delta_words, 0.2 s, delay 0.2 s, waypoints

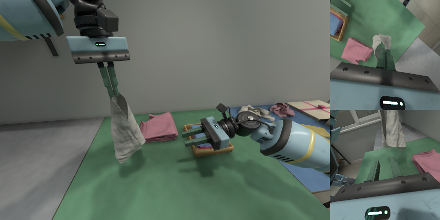R 76 304 265, -97 23 -12, -12 1 99, 30. L -138 125 269, 7 98 -17, -88 -2 -47, 2. Base. Head -6 34. Camera 502, 0 56 83, 100 0 0

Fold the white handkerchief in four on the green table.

R right 0 L left 2 down 2 near 5 tipnear 1 cw 16 close 2 B500499500
